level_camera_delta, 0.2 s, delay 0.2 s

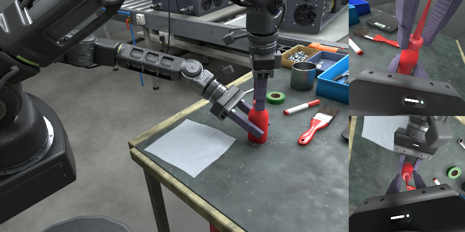R 182 406 662, 0 100 0, 14 0 99, 38. L 191 492 656, 70 50 -50, -58 0 -81, 41. Camera 538, -6 54 84, 99 12 0

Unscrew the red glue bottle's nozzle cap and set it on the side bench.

R500500500500500500462 L500500500500500500496
